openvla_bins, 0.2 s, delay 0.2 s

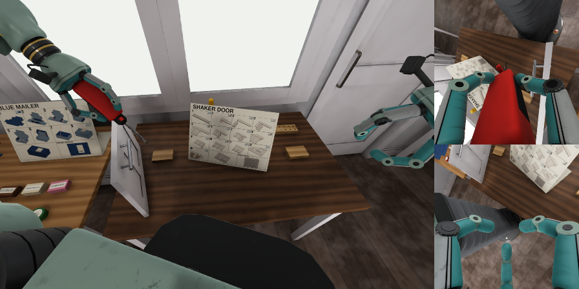R 299 -6 336, -55 42 72, 83 28 48, 44, tips 0 -30 132, 26 15 132, -26 15 132. L -289 -90 439, 55 67 50, -57 74 -36, 41, tips 0 25 145, 25 -17 146, -26 -17 145. Base. Head 16 48. Camera 726, 0 -66 -75

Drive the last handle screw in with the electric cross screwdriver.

129 128 128 128 128 128 78 128 128 128 128 128 128 128 128 128 129 128 128 128 128 128 47 128 128 128 128 128 128 128 128 128 132 103 109 128 128
